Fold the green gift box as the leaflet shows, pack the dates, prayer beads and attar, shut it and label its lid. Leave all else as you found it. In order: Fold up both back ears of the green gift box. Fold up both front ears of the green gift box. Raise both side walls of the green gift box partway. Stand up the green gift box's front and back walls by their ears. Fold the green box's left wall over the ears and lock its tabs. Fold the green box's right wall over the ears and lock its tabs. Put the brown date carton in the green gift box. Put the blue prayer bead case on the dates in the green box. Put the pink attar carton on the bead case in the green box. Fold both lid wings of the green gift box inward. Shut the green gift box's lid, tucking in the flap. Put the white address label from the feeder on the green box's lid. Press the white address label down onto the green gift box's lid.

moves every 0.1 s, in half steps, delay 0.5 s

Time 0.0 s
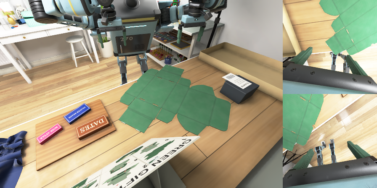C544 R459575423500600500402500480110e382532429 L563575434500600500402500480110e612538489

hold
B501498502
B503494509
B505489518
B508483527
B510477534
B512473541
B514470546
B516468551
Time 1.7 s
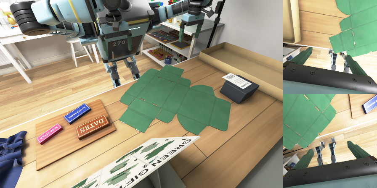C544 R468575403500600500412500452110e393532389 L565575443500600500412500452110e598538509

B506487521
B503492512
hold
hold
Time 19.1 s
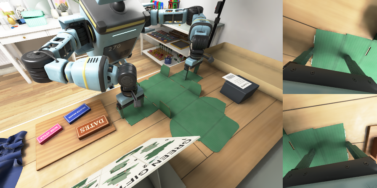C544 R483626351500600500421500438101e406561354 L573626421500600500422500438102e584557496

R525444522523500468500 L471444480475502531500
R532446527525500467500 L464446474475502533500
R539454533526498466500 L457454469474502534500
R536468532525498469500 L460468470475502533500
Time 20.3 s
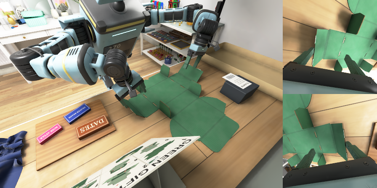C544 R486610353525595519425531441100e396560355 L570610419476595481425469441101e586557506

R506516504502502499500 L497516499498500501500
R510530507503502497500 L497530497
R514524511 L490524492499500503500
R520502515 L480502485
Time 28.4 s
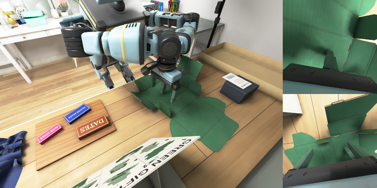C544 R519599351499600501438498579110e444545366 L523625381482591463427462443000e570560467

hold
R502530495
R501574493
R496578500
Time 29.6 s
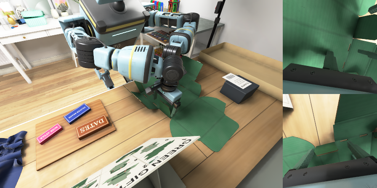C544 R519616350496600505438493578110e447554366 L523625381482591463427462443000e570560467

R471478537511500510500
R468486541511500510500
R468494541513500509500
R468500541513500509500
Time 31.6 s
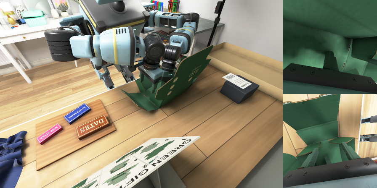C544 R502606372491599510439487578070e430545360 L523625381482591462427462443000e570561467

R505520491496500495486
R503518492496500495500
R502516495497500499500
R502516495
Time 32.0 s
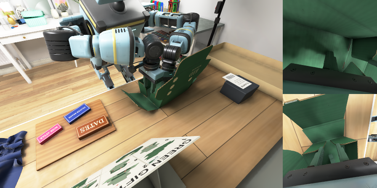C544 R504607370497600504438495579041e429545360 L523625381482591462427462443000e570560467

hold
hold
L521488517
L541452532
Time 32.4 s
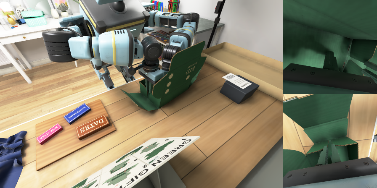C544 R505609369500600500438500579012e428546359 L523625381482591462427462443000e570561467

L553424540
L550416539500500500510
L550420539501500497507
Re502508499 L556426541500500496518e520458555
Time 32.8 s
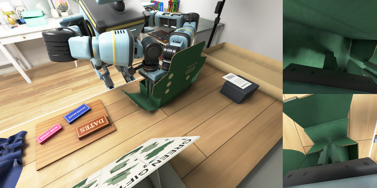C544 R505609369500600499438500579012e429545359 L523625381482591462427462443000e570561467

L563438548501500488500
L570452554501498482522
L574460557500498480500
L575462560500498480515
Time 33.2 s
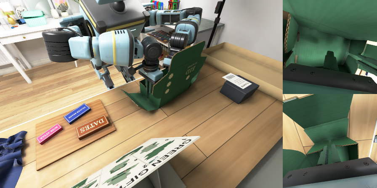C544 R505609369500600500438500579012e429545359 L533611389482591463427463443000e576554477

L579470559502498479500e512482571
L581480558502496479514e509486568
L584490559500496480500e508496571
L587498557500498480510
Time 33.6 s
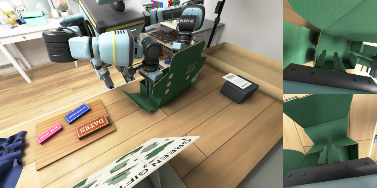C544 R505609369500600500438500579012e429546359 L547597400490592463424469442032e581546491

L586508555502498479500
L579520550502496479500
L552538527499498478500
L519548503500498480503
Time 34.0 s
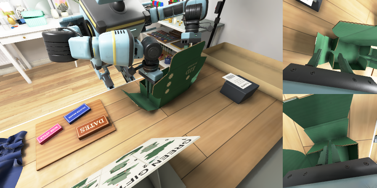C544 R505609369500600500438500579012e429545359 L563590413505593463422481441061e584542506

L485526481498498490500
L464498468496498502503e498486466
L458484464498500505500
L455482463496500506506
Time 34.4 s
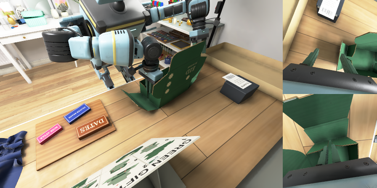C544 R505609369500600500438500579012e429545359 L582591426520591463421493439071e585546521

L452482462494500507500
L449486459493500510507
L447494456492500512500
L447502456492500512506e493492459
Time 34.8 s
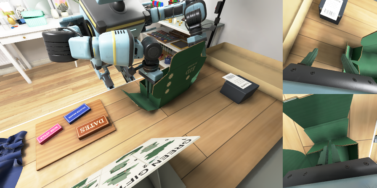C544 R505609369500600500438500579012e429545359 L580596423527588461421497438076e585546518

L447510456492502510500
L448518458490502511500
L458536464488500517500
L467548471486500517495
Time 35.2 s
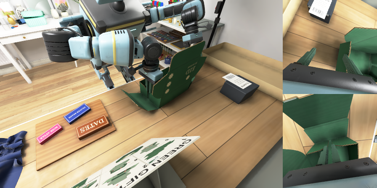C544 R505609369500600500438500579012e429545359 L570592415523588458422491438089e584544510

L474556477
L478560479504500498484
L483554486513500485500
L491546491518500477479
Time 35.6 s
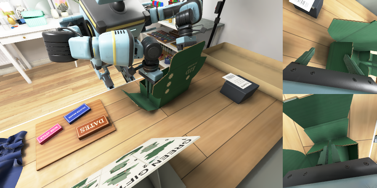C544 R505609369500600500438500579012e429545359 L558593406515586452423480440095e583544501

L495544494520500476500e475486439
L496546495520500476478e476492443
L502550499516500482500e483508457
L508552503508500490475e493518479
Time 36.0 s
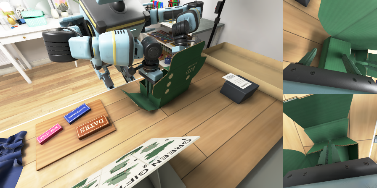C544 R505609369500600500438500579012e429545359 L551604401509585448425472441076e583551496

L510538507
L510524507500502504490
L507530506500502504494
L509536505503500501500
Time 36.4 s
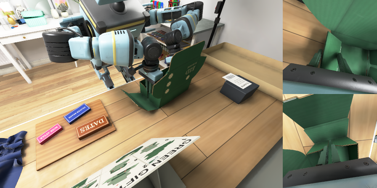C544 R505609369500600499438500579012e429545359 L549615399527588460421496438039e578550481

L508532503
L505530502503500501485
hold
hold
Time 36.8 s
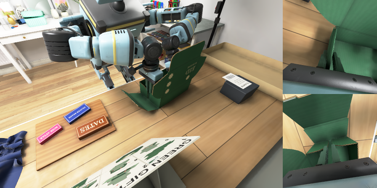C544 R505609369500600499438501579012e429545359 L551620401529588462421499438019e578552482

hold
hold
hold
L504532498498502501510
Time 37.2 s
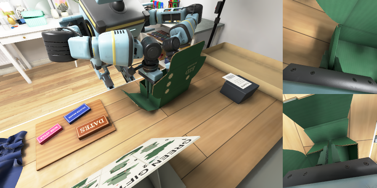C544 R505609369500600499438501579012e429545359 L552622402530589464422501437009e578552481

L504538498498502501507
L504538498
L505532498498502496484
L505526498
R503512497500498500500 L505522496497502497500
R500492496496484502500 L505520496
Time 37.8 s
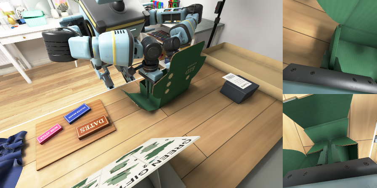C544 R505609369500600499438501579012e429545359 L552622402529589464422500438013e578553482

R499472492490470502500
R495456489487464501500
R489454485487464501500
R483460477487464501500e477474502
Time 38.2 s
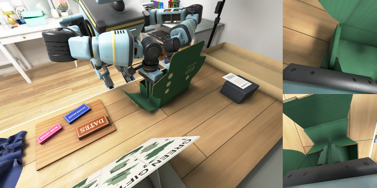C544 R505609369500600499438501579012e429546359 L552623402528589465422500438009e578553481

R476466471487464501507e470474501
R471472469487464501500
R470478467487464501515
R469484466487464501500
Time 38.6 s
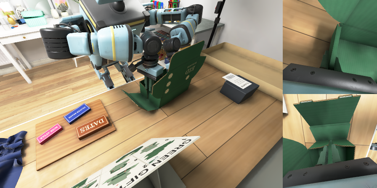C544 R504604368500600493425504566013e428542360 L552623402528589465422500438009e578553482

R467488465488464503510
R464492464488464503500
R464498464487464501509
R464502464487464501500
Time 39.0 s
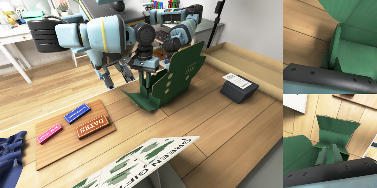C544 R497595361503598482408509539027e418537360 L552623402528589465421500438009e578553482

R464502464486464502509
R464502464486464502500e442504502
R464502464487464501510
R464502464488464503500
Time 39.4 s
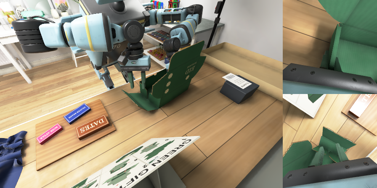C544 R491592355506597475402510514039e410537359 L552623402528589465421500438009e578553482

R465510465488464503503
R475522469487466501500
R485534476487466501500
R496536486487464501500
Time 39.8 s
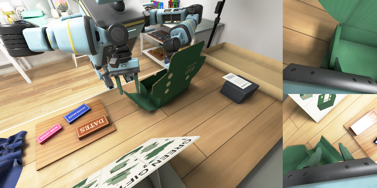C544 R482592348513594468401509485057e398539358 L552623402528589465421500438009e578553482

R505532498487466501503
R524510514494480501500
R540488526501494497503e531484495
R549478535505498496500e540476495
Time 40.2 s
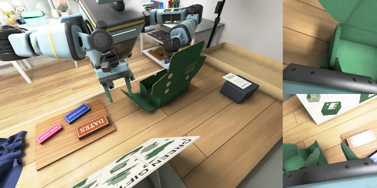C544 R475594341522591464409505458070e386544359 L552623402528589465421500438009e578553482

R550478537506500493507
R553480540507500492500
R556482543509500491506
R559490544508500490500
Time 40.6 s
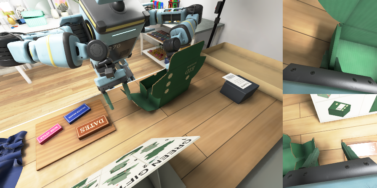C544 R476599341529588463421501439073e382547359 L552623402528589465421500438009e578553482

R562500545508500490507e547492497
R562512545508498490500e549494498
R559522544510498489500
R548536533513500485500
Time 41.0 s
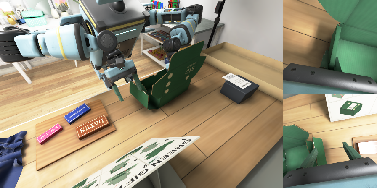C544 R486594349534588466421507439082e391543358 L552623402528589465421500438009e578553482

R537548523514500483495
R528556518507500492500
R524558515498500505484
R520552511489498514500
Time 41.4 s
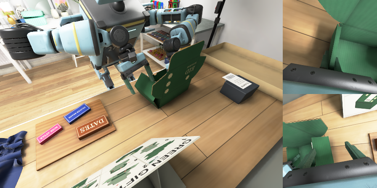C544 R499593359541587472422517439095e401542357 L552623402528589465421500438009e578553482

R511546506483500521478
R508544503481500526500
R505550502481500526476e567494514
R502556499487500519500
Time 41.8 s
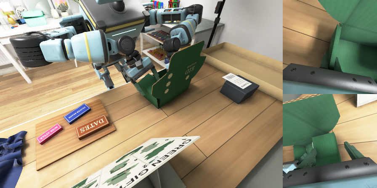C544 R508602366550584479424530442090e407548356 L552623402528589465421500438009e578553482

R498552495494500511490
R494538492500500504490
R491526491502500499490
R491530489503500501484
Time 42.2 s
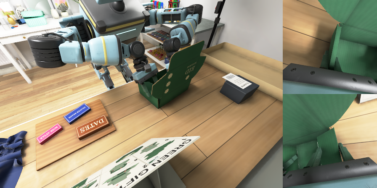C544 R511612368538587469422512439055e419548357 L552623402528589465421500438009e578553482

R494536492501500502500
R498536495
R500534496503498501492
R500532496502498499492
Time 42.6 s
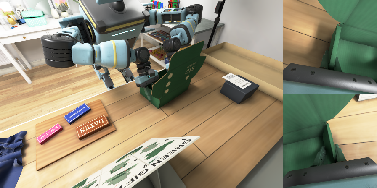C544 R510620367530588462421500439030e426550358 L552623402528589465421500438009e578553482

R504530498499498498495
R504530498499498498495
hold
hold
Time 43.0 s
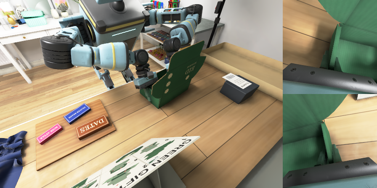C544 R508622366529588462421500439016e425551357 L552623402528589464421500438009e578553482

R505536498499500498512 L505526496497500497511
R505542498 L505530496
R505540498 L505532498
R505534496 L505530498
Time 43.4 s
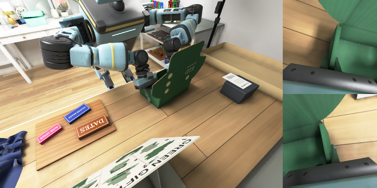C544 R507622366528588463421499438008e424551357 L552623402528589465421500438009e578553482

R505526496 L505522498
R504516494 L505514498
L505512498
R504516494
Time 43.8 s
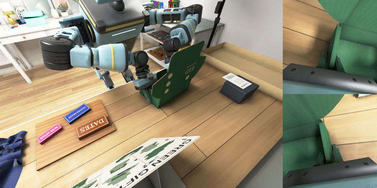C544 R508623366529589464421500438020e424551357 L552623402528589464421500438020e578553481

hold
L505514498
R503518497496502500493
R505522496
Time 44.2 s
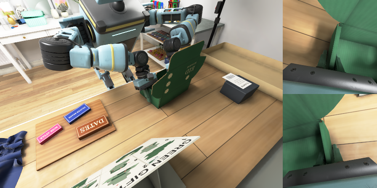C544 R508623366529589465422501438020e424551357 L552623402527590465421500439020e578553482

R505524496497502499487
hold
R506524495 L504514498497500499500
R507532497
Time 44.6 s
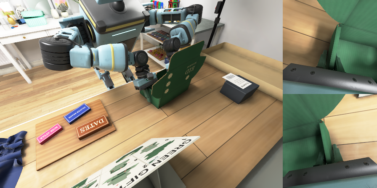C544 R508622366529589464422500438013e424551357 L552622401528589464421500438020e578553482

R507540497497502499505
hold
R506538495
hold
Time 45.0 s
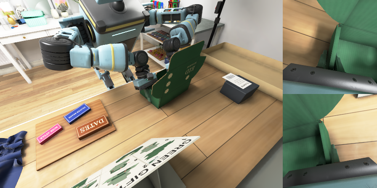C544 R507623366528589464421500438009e424551357 L552622401528589464421500438020e578553482

R506536493495502498500
hold
R506534493493502499506
R506524493
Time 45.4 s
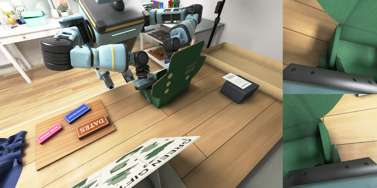C544 R507623366528589465421500438014e424552357 L552622401528589464421500438020e579553482

R506516493
R506514493
hold
hold
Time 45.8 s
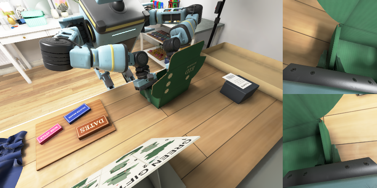C544 R508623366528590466422501438020e424552357 L552622402528589464421500438020e579553482

R501488502e503484503 L502498504e501506502
R493462510e495470504 L497480508e501482508
R490440516e489462505 L493464510
R484434518 L492454510497500499503
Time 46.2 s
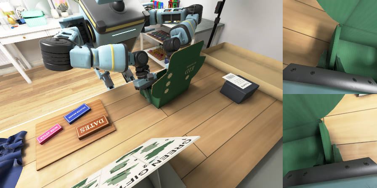C544 R508623366528589465422501438020e424552357 L552622401528589464421500438020e579553482

R486436517 L492458510
R485438515500502500500 L493460510
R476446504504514498500 L492460510501490506500
R464456492510530498505 L490460511503480516500
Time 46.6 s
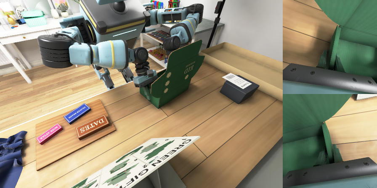C544 R507618367528589464421500438020e423549357 L552620402528589464421500438020e579552483

R453472477513536499500 L493460510503474521500
R448486467513536499509 L498460510504472523500
R446494463513536499500e450500496 L503460512504472524500
R448494462512536497509e451500498 L508462514503472525503
